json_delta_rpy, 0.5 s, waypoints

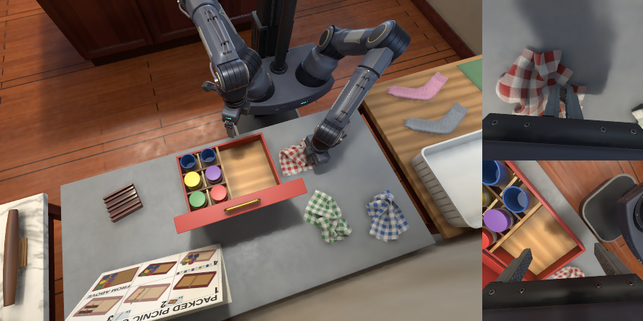R 331 -318 1011, 0 1 -100, -82 57 1, 100. L 477 -54 815, 0 0 -100, 100 1 0, 8. Base. Camera 759 -421 1730, -37 10 -93, 29 96 -2

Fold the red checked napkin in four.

{"right": {"position": {"x": 0.1, "y": -0.1, "z": 0.0}, "rotation": {"roll": -0.1, "pitch": 0.2, "yaw": -0.7}}, "left": {"position": {"x": -5.6, "y": 0.0, "z": -2.7}, "rotation": {"roll": 0.1, "pitch": 0.0, "yaw": -0.1}, "grip": 0.00}, "base": {"forward": -0.2, "left": 0.3, "turn_left": 0.1}}
